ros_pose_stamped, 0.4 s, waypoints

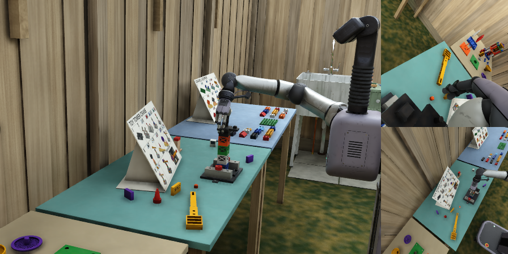R 535 -170 212, 2 -5 -100, 0 100 -5, 80, tips 12 -8 104, 20 85 105, 5 85 105, -9 34 56. Base. Camera 110 1517 651, 31 -92 -25, -94 -33 4
pose: {position: {x: 0.5355, y: -0.1700, z: 0.2121}, orientation: {x: -0.001, y: 1.000, z: -0.023, w: 0.011}}
gripper: {position: 0.0804}
thumb: {thumb_x: 0.0120, thumb_y: -0.0082, thumb_z: 0.1038}
index: {index_x: 0.0197, index_y: 0.0849, index_z: 0.1054}
middle: {middle_x: 0.0051, middle_y: 0.0847, middle_z: 0.1053}
ring: {ring_x: -0.0087, ring_y: 0.0337, ring_z: 0.0557}
base: {forward: 0.0000, left: 0.0000, turn_left: 0.000}

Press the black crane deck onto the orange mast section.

pose: {position: {x: 0.5342, y: -0.1950, z: 0.2214}, orientation: {x: 0.000, y: 1.000, z: 0.001, w: 0.002}}
gripper: {position: 0.0541}
thumb: {thumb_x: 0.0220, thumb_y: 0.0175, thumb_z: 0.1065}
index: {index_x: 0.0196, index_y: 0.0849, index_z: 0.1054}
middle: {middle_x: 0.0050, middle_y: 0.0849, middle_z: 0.1053}
ring: {ring_x: -0.0084, ring_y: 0.0341, ring_z: 0.0552}
base: {forward: -0.0001, left: 0.0000, turn_left: 0.000}
